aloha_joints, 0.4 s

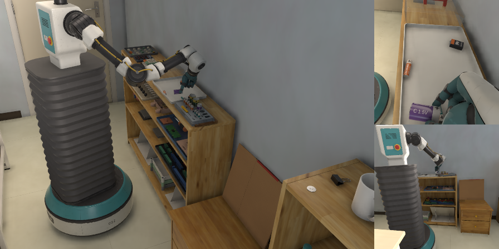R joints 28 43 78 72 -105 -35, 426 -421 940, -40 11 -91, 68 70 -21, 10, tips 15 29 124, 16 65 125, 6 43 67, -10 40 59, -21 40 54. Torso joints 405. Base. Camera -681 -1734 1723, 57 65 -50, 76 -65 3
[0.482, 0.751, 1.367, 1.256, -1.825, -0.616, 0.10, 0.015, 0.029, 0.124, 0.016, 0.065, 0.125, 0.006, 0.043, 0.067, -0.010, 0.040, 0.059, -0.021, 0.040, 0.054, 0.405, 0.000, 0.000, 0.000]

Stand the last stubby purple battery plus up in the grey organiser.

[0.452, 0.749, 1.555, 0.836, -1.869, -0.331, 0.00, 0.016, 0.043, 0.121, 0.017, 0.052, 0.122, 0.006, 0.044, 0.064, -0.010, 0.042, 0.057, -0.021, 0.041, 0.052, 0.405, 0.000, 0.000, 0.000]
